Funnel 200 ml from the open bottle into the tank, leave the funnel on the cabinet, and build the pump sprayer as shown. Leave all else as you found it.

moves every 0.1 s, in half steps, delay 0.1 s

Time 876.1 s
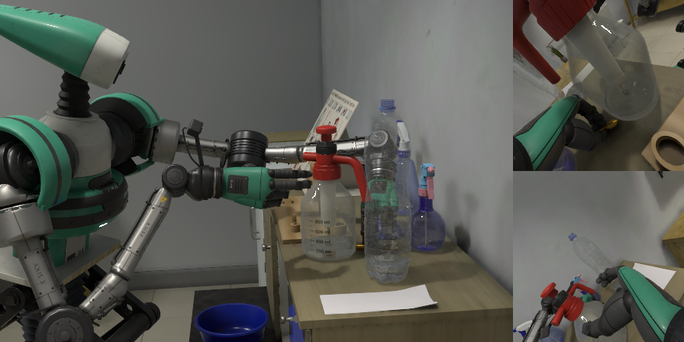C512 R512568565572514568569500427076t515501625i523592625m506592625r490540566l479539560e413622512 L556612587499600496528504596003t515463624i523445626m506444625r490459557l479460552e491571643

L500486500r500498499l500499500
L502488500
hold
hold
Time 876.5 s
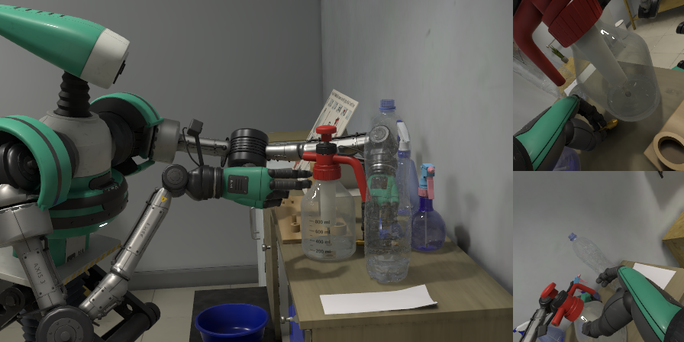C512 R512568565572514568569500427076t515501625i523592625m506592625r490540566l479539560e413622512 L556610587499600496528504596003t515463624i523445626m506444625r490458556l478458551e491570643

hold
hold
L498498500
hold
hold
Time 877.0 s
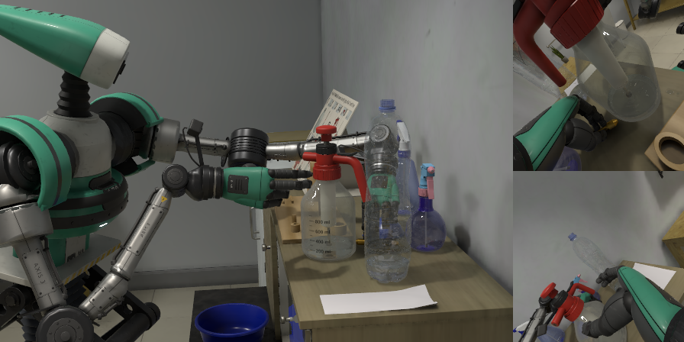C512 R512568565572514568569500427076t515501625i523592625m506592625r490540566l479539560e413622512 L556610587499600496528504596003t515463624i523445626m506444625r490457556l478458551e491570643

hold
L500498500t501487495i499508497m500506497
L500496500t502485495
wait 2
Li498508497
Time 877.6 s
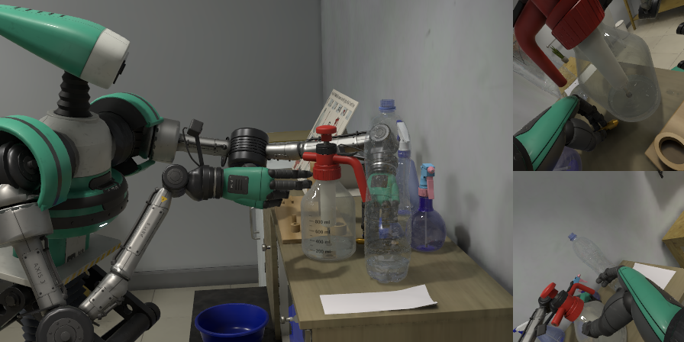C512 R512568565572514568569500427076t515501625i523592625m506592625r490540566l479539560e413622512 L556609587499600496528504596002t515462624i524445626m507444625r490457556l478458551e491570643

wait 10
Ri500501500
Rt500497500i500505500m500502500r500499505l500499501
Rt500492500i499509500m499507500r499503527l501497513
Rt500489499i498511499m498511500r496528551l499509538
Rt500490498i498506500m498512500r496558550l494541547
Ri498505499r498559530l491563531
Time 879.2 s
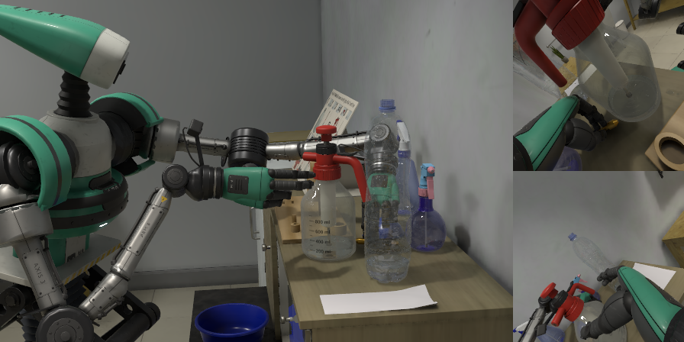C512 R512568565572514568569500427091t515493625i523601625m505599626r489542593l480536575e413622512 L556609587499600496528504596002t515462624i524445626m507444625r490457556l478458551e491570643

Rr501543506l494553508
Rr501517498l498528495
Rr500509498l501511495
R503500504t500510502i500495501m500495500r500496499l500499501 L500490502
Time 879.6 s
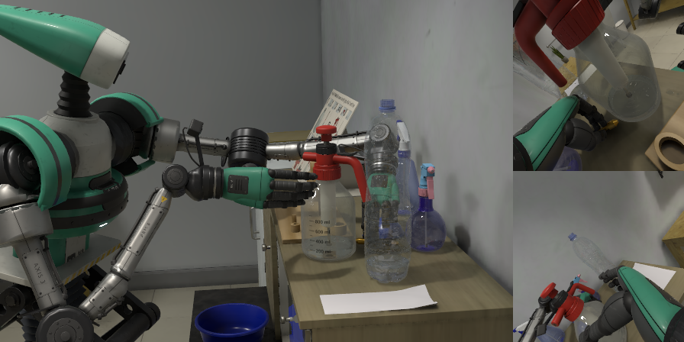C512 R512568565572514568569500427096t515488623i521606624m504606625r488603622l472598606e413622512 L556609587499600496528504596002t515462624i524445626m507444625r490457556l478458551e491570643

R511502511i500489501m500489500r500490500e515494496 L501474506496500502500t502488496i498507497
R518502516t500509501i500493501m500489500r500490500l500497502e521490492 L503460510494500501500
R520504517t500505500i500495500m500495500l500498501e523488493 L502458514492500503500m499505498
R518502518t500501500i500499500m500501500l501498501e523490497 L500456520490500503500t502489497i499506498
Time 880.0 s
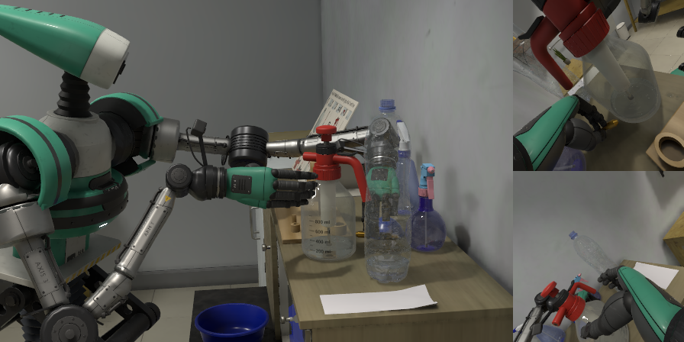C512 R515569567572514568569500427085t515497625i521596625m504597625r487596622l472598606e415621512 L557605588499600494528506596002t515462624i524445626m507444625r490457556l478458551e492568643

R518504518t500505501i500495501m500499500e523490497 L498450530487500505500
R520504519t500501500i501500500m500499500e523488497 L495444538485500504500t502490497m500504498e498484534
R520502517t500506500i500498500m500498500e523488497 L493444541483498506500t500494498i499504499m500502499
R514502514t500508500i500497500m500498500e519490496 L489446545481498506500
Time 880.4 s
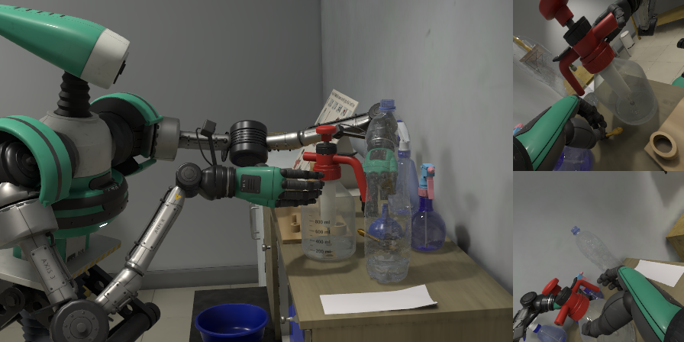C512 R519570571572514568569500427079t515501625i521593626m504596625r487595622l473596607e420618511 L556595593496599485528515595000t516456623i524448625m506448624r490457556l478458551e492566648

Rt500498500i500500499m500499500 L483448544481500508500
Ri500501500 L474448545479500508500
L464448546477500507500t501494498
Ri500501500 L458452547475500507500
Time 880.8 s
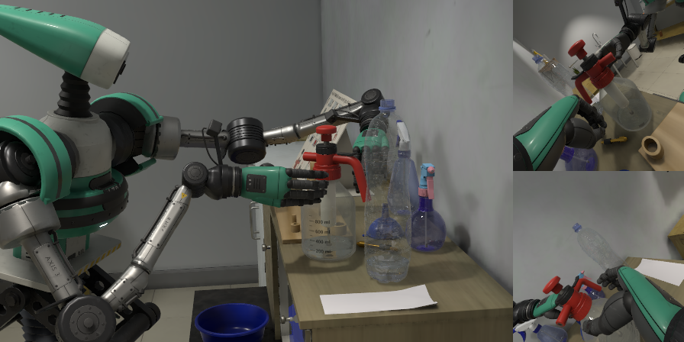C512 R521570572572514568569500428077t515502625i521593625m504594625r487595622l473596607e422617511 L553584601493596471526530592000t515456623i523448625m506448624r490457556l478458551e489566657

L452454547475500509500t501500500i500501500m500499501
L450458544475500509500t501500500r500500502l501501501
L449460538475500509500t500499500r500501503l501501502
L450466530473500511500i500502499r500501503l501501503
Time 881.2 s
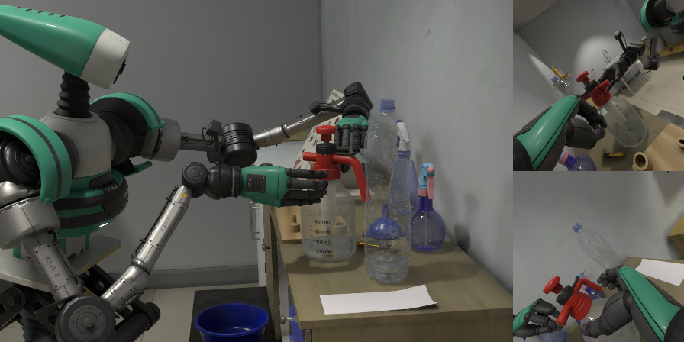C512 R521570572572514568569500428079t515500625i521594625m504594625r487595622l473596607e422617511 L543574610489589455524546585000t516457623i524448626m506447624r490457556l478458551e483571670

L449474522473500511500r500501502l500501502e460522552
L454482515475500509500m500501500r500500502
L471490507r500500501l500500501
L490496501494500503500
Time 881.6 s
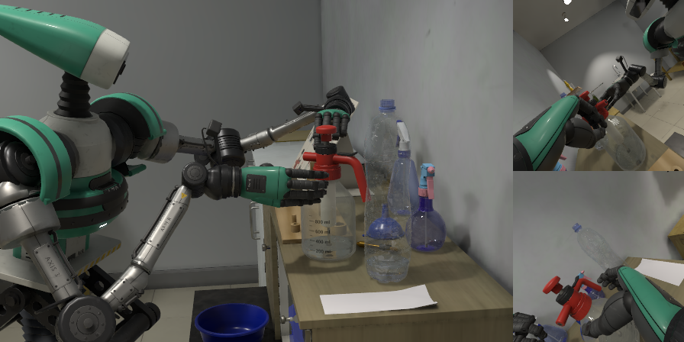C512 R521570572572514568569500428079t515500625i521594625m504594625r487595622l473596607e422617511 L533567614485578439520563575000t515457624i524448625m506447625r490459560l478460554e474576681

L500500498
R500500500 Li499502500
L498498500t500499499i499500500
L498498502t499510502i500488503m500505494r500500501
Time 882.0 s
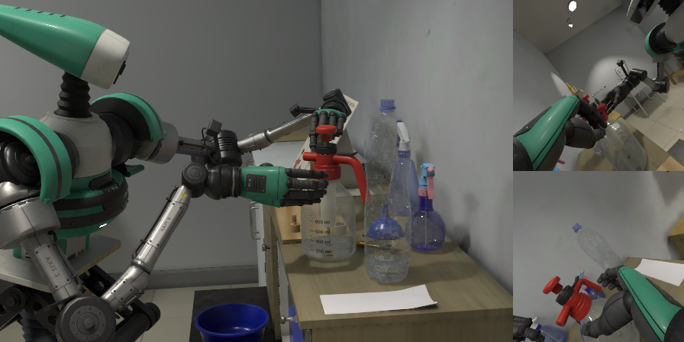C512 R521570572572514568569500428079t515500625i521594625m504594625r487595622l473596607e422617511 L531567614484576437519565574000t515458624i524448625m506448625r490458560l478459555e473577681

Lt499528504i498468504m499513477r500501502l501501501
L500500500t498545501i497459501m499511461r500502503l500500502
Lt501540499i493461497m500505461r500502504l500500502
Lt501531496i494474495m501497473l500500502
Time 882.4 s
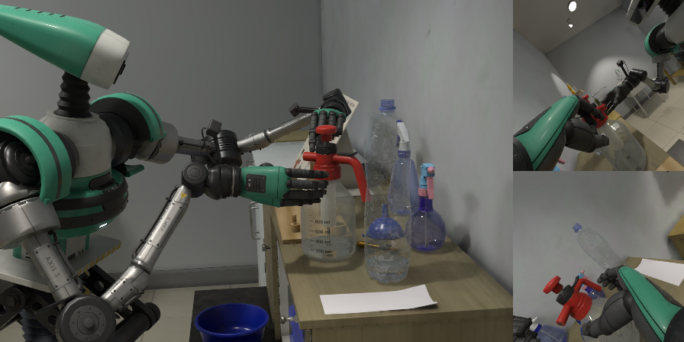C512 R520570573572514568569500428079t515500625i521594625m504594625r487595622l473596607e422617511 L531567614484576437519565574026t514481628i523420629m505460602r490459562l479460556e473577682

Li494486496l500500502
Li497495498m501498495r500499502
Ll500500501
Lt500496501i500501500l501501502
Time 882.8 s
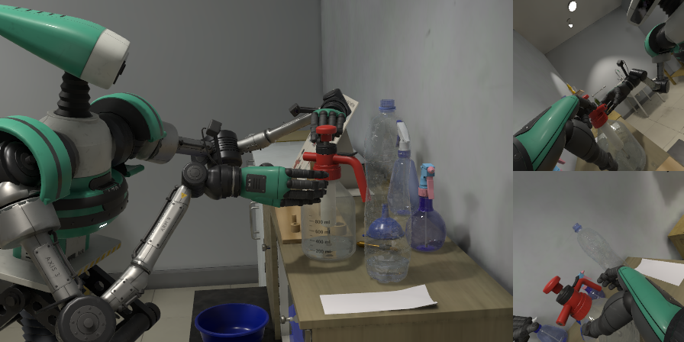C512 R520570573572514568569500428079t515500625i521594625m504594625r487595622l473596607e422617511 L531567614484576437519565574070t515511623i515395624m506457575r490460565l478460558e473577682

L506502497506500497500t500489501i500506501
L517506494513502495500t500485501i500512502
L525510491517502494500t500487497i500515497
L525512489517502494500t500489492i500514493
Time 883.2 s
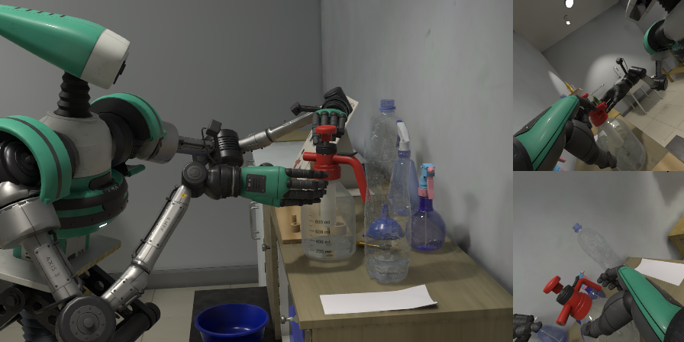C512 R520570573572514568569500428079t515500625i521594625m504594625r487595622l473596607e422617511 L533568614485579440521562576058t515502624i515401625m506457574r490460566l479461560e475576680

L525510489517502494500t500488485i500512487
L525510489517502494500t501490485i501511485
L525510489519502492500t501490489i501510489
L524512489519502492500t501488495i501510495
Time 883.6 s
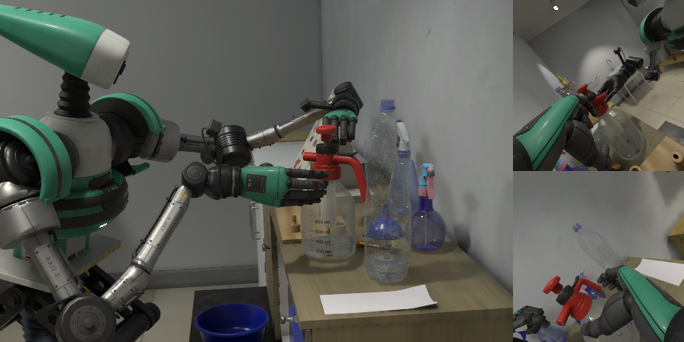C512 R521570573572514568569500427079t515500625i521594625m504594625r487595622l473596607e422617511 L538570612486586451524551582033t516486611i515420613m506457574r490460566l479461560e480572674

L522510488517502494500i501509499
L522512486517502494500t501497499i501505500
L522514485517502494500t500501500i500503500
L522514483515502494500t500501500
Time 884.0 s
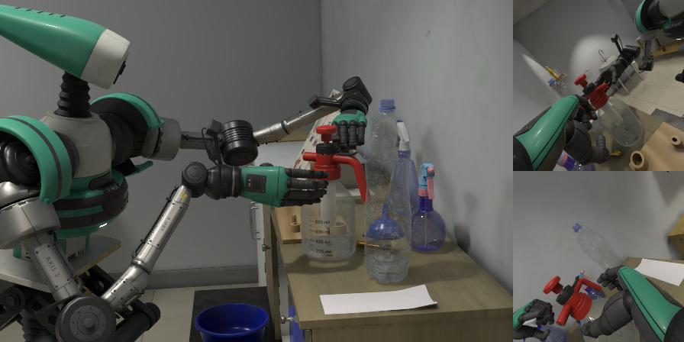C512 R520570573572514568569500427079t515500625i521594625m504594625r487595622l473596607e422617511 L543573611489592462528539588017t517476606i517431608m506457574r490460566l479461560e485568668

L520516480517502494500i500501500
L521520476517502494500t500501500i500501500
L519522472517502494500t500497499i500504499m500500498r500500498l500500499
L518524470517502494500t500497500i500501500m500499500r499500500l500500499
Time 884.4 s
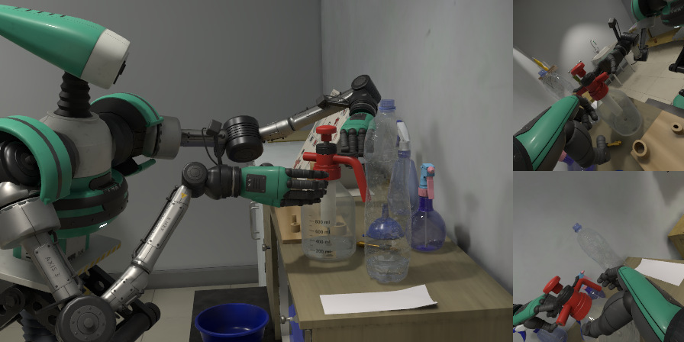C512 R520570573572514568569500427079t515500625i521594625m504594625r487595622l473596607e422617511 L548577607492596473530528591017t517477606i517432608m506457574r490460566l479461560e488565661

L516522468515502494500t500498499i500502499r500500499
L516524468513502493500t501499500i500498500m500500501r500500501l500500501
L514524469513502493500i500499500
L512528471513502495500
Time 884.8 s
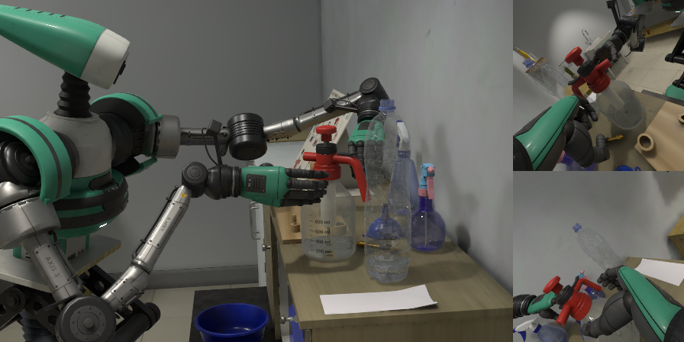C512 R521570572572514568569500427079t515500625i521594625m504594625r487595622l473596607e422617511 L552582602494598483532518593015t517474606i517434607m506456574r490460566l479461559e491563654

L511528473511502495500
L509530473508500497500
L507530477506500497500
L507530479504500497500
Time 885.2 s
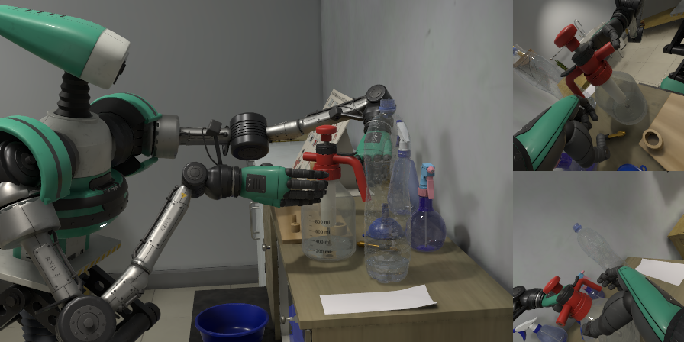C512 R521570572572514568569500428079t515500625i521594625m504594625r487595622l473596607e422617511 L554588596497600491534509594014t518474606i517433607m506457574r490460566l479461560e492562647

L506532483504500498500
L504532484
L502532486502500498500
L501534488
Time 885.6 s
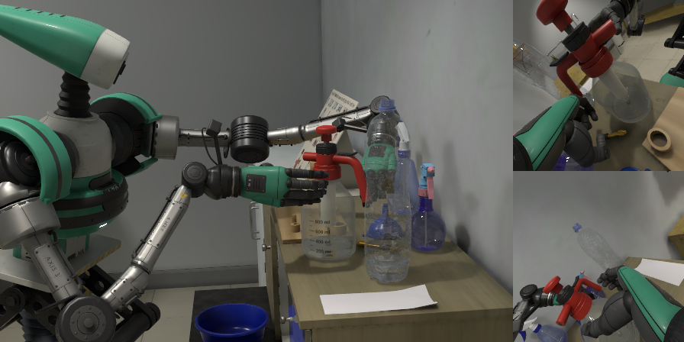C512 R520570572572514568569500428079t515500625i521594625m504594625r487595622l473596607e422617511 L556595592498600495534506594014t518474606i517433607m506457574r490460566l479461560e493563643

L501534488
L501534488
L501532488
L501532488
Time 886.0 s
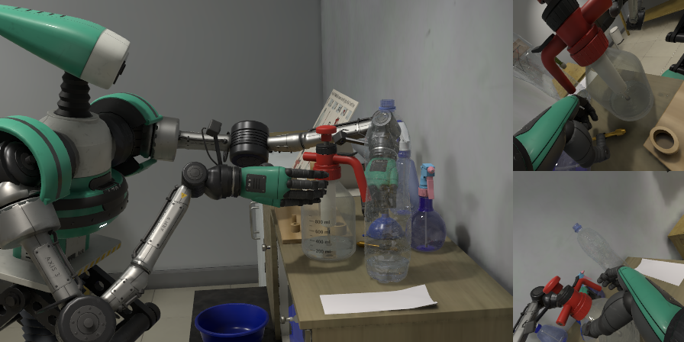C512 R520570572572514568569500428079t515500625i521594625m504594625r487595622l473596607e422617511 L556602589499600496534505594014t518474606i517433607m506457574r490460566l479461560e492566641

L501524492
hold
hold
hold
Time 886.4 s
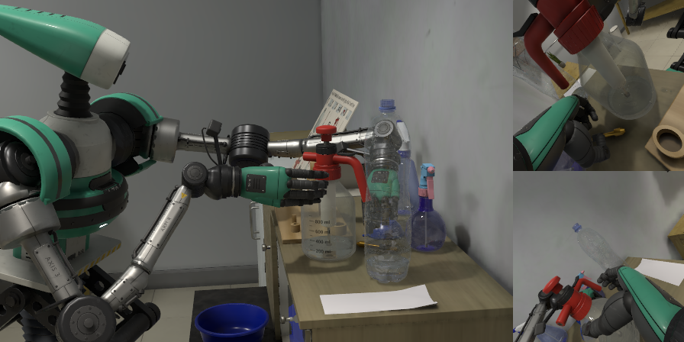C512 R521570572572514568569500428079t515500625i521594625m504594625r487595622l473596607e422617511 L557607588499600496534505594014t518474606i517433607m506457574r490460566l479461560e492567640

hold
L502510500500504500500
L504522500502506500500
L504528500504506498500
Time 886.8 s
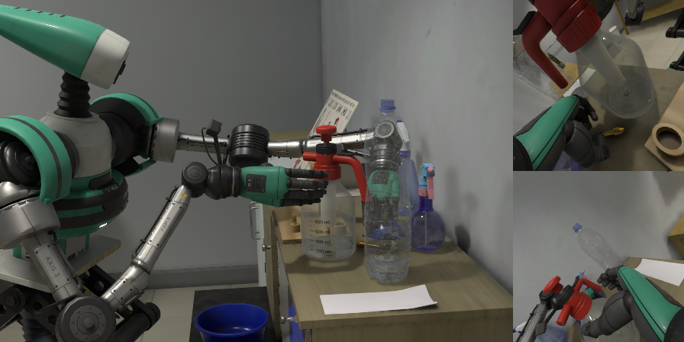C512 R520570573572514568569500428079t515500625i521594625m504594625r487595622l473596607e422617511 L557609588499600496536505593014t518474606i517433607m506457574r490460566l479461560e492567639

L504526500504506498500
L504522502
L502516502
L502512502
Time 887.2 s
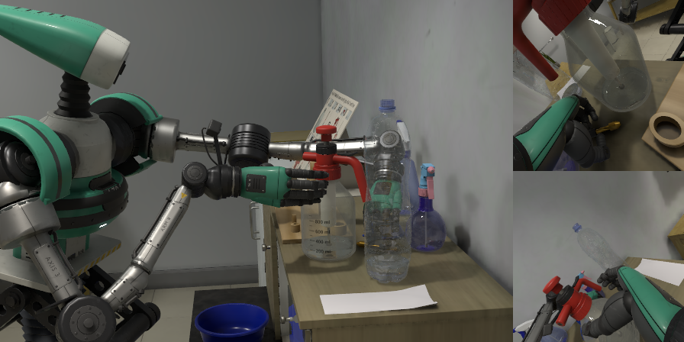C512 R521570572572514568569500428079t515500625i521594625m504594625r487595622l473596607e422617511 L558614588499600498539503592014t518474606i517433607m506457574r490460566l479461560e492566634

L500508500500502498500
L500508500
L500510500500500500500
L500510500
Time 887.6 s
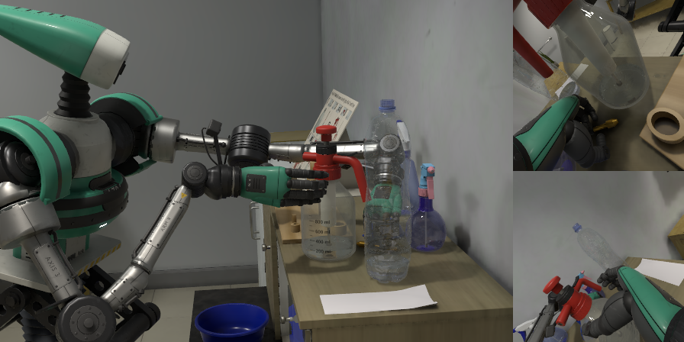C512 R520570572572514568569500428079t515500625i521594625m504594625r487595622l473596607e422617511 L558616588500600498540502592014t518474606i517433607m506457574r490460566l479461560e492567633

L500508498
hold
hold
hold
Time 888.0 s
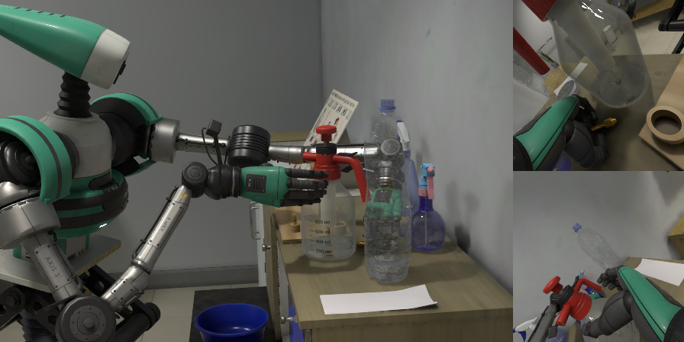C512 R520570572572514568569500428079t515500625i521594625m504594625r487595622l473596607e422617511 L558618588499600498539502592014t518474606i517433607m506457574r490460566l479461560e492567632

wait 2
L498502502
L498504502
L500504500
Lt500500501
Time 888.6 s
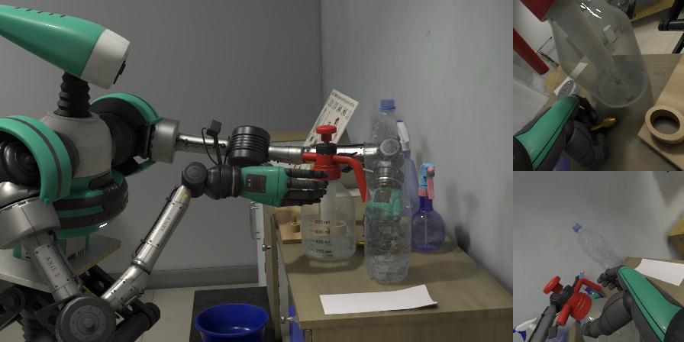C512 R520570572572514568569500428079t515500625i521594625m504594625r487595622l473596607e422617511 L558618588499600498539502592014t517474606i517433607m506457574r490460566l479461560e492567633

hold
Lt499500501
hold
hold
Lt500495500i501505500
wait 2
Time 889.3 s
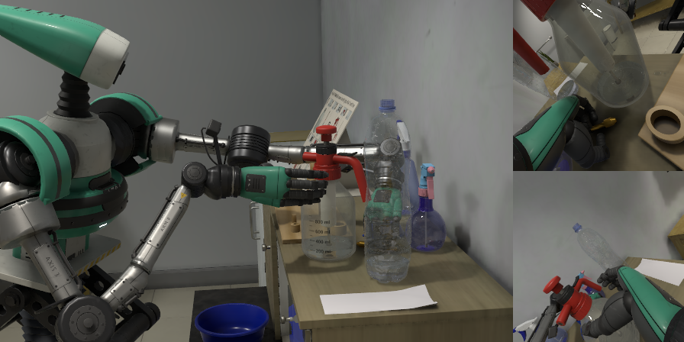C512 R520570573572514568569500428079t515500625i521594625m504594625r487595622l473596607e422617511 L558618588499600498539502592013t517473606i518433607m506457574r490460566l479461560e492567632

Li500504501
Li500504501
Lt500498501i500504501
Lt500497500i500505500
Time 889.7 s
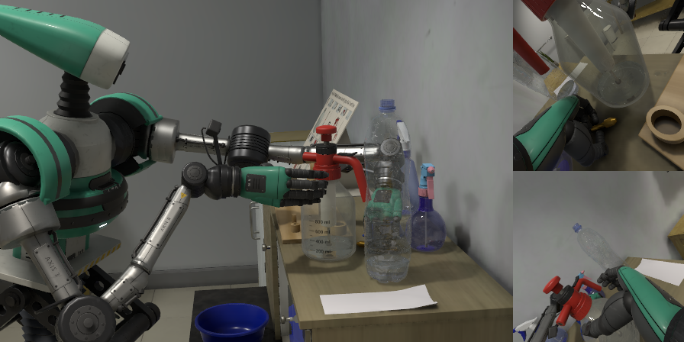C512 R520570572572514568569500428079t515500625i521594625m504594625r487595622l473596607e422617511 L558618588499600498539502592006t518469606i518439608m506457574r490460566l479461560e492567632

Lt500496500i500505500
Li501505500
Lt500497500i501504500
Lt500501500i500501500l500500499
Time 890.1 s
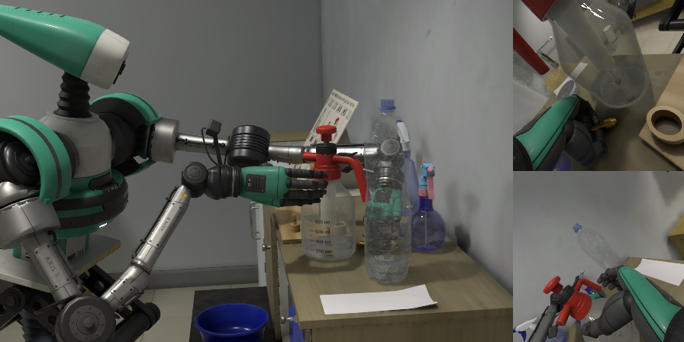C512 R520570572572514568569500428079t515500625i521594625m504594625r487595622l473596607e422617511 L558618588499600498539502592000t518466606i519444608m506457574r490460566l479461560e492567632

Lt500499499i500502499m500500498r500500498l500500498
L500504502t500498498i500502498m500500497r500500497l501500497
Lt501496499i501503499m500500497
Lt501496499m500500497r500500497l501500497
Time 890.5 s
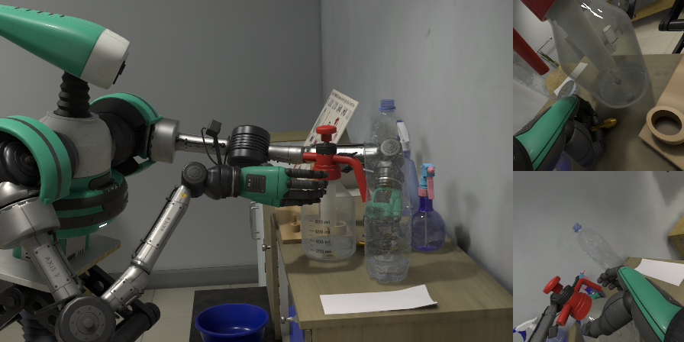C512 R520570572572514568569500428079t515500625i521594625m504594625r487595622l473596607e422617511 L558618588499600498539502592000t517465606i519445607m506457573r490460565l479461558e492567632

Lm500500497r500500497
Li500504499m500500497l500500498
Lm500500497r500500497l500500498
Lm500500497l500500498
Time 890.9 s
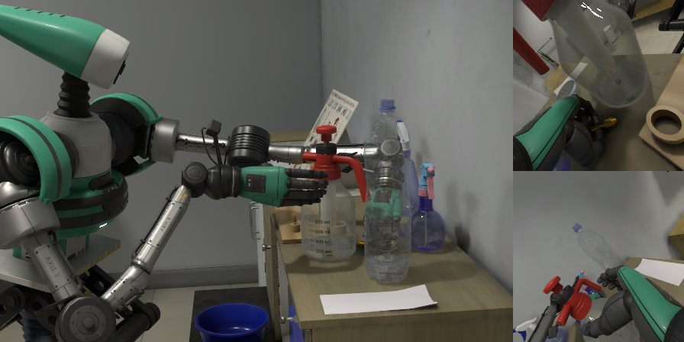C512 R520570572572514568569500428079t515500625i521594625m504594625r487595622l473596607e422617511 L558618588499600498539502592000t518464606i519445607m506457569r490460561l479461555e492567632

hold
Lm500499498r499499498l500499499
hold
hold
L500498502m500500499r500499499l500499499
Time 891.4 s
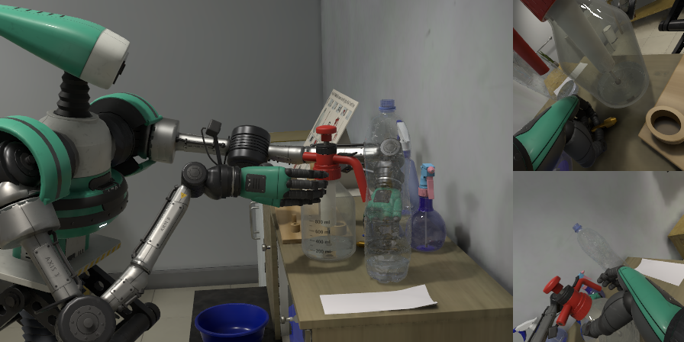C512 R520570572572514568569500428079t515500625i521594625m504594625r487595622l473596607e422617511 L558618588499600498539502592000t518465606i519446607m506456565r490459558l479460553e492567632

L500492502
L500486500
L500482498
L498484500
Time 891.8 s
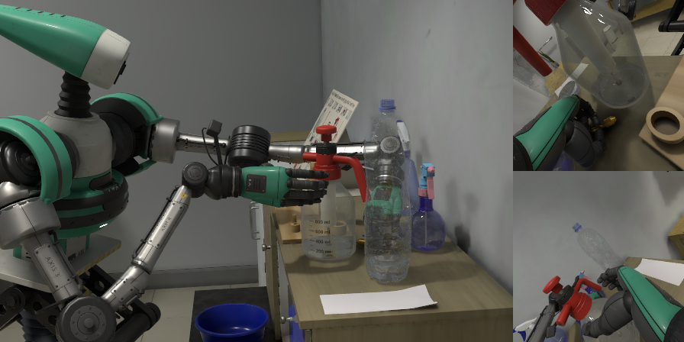C512 R521570573572514568569500428079t515500625i521594625m504594625r487595622l473596607e422617511 L558616588499600498539502592000t518465606i519446608m507456564r490459558l478459552e492567633

L498486500
L500490500
hold
hold
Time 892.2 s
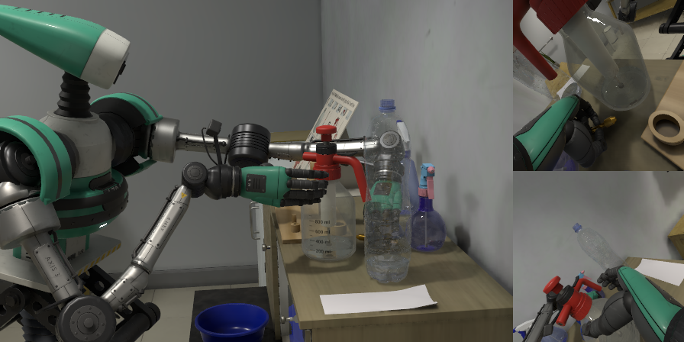C512 R521570573572514568569500428079t515500625i521594625m504594625r487595622l473596607e422617511 L558614588499600498539502592000t518465606i519446608m507456564r490459558l478459552e492566633

hold
hold
L498496502
L498494502
L500492504
